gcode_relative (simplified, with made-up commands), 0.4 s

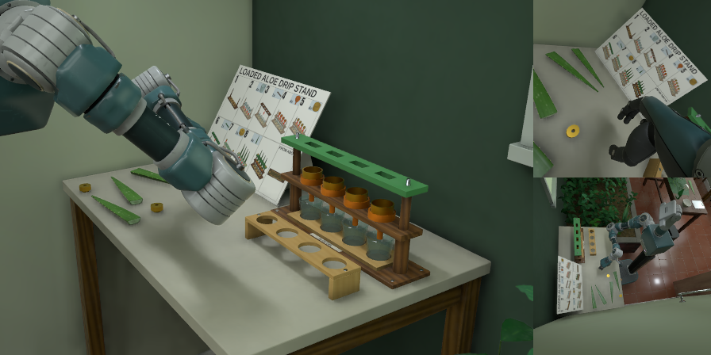R 438 61 126, 0 0 -100, 96 28 0, 48, tips 15 16 124, 24 78 125, 6 78 125, -10 40 66, -22 39 60. Base. Camera -314 -1049 595, 63 69 -35, 74 -67 1

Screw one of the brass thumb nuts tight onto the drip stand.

G91 G1 X-28.3 Y51.7 Z-52.1 A-0.2 B0.1 C4.4 S48.2
